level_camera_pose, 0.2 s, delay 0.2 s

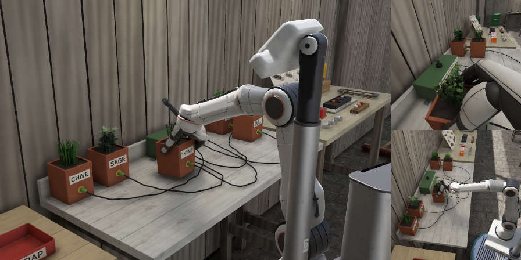R -78 595 1571, -51 75 42, 59 -5 80, 105, tips 16 -1 178, 29 124 178, 5 125 178, -19 126 173, -41 127 155. Base. Camera 1573, 0 33 95, 100 0 0
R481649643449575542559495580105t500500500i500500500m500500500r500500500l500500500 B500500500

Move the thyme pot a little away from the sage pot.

R481651642450576542560495580090t507545501i501474498m501485497r501493500l502496501
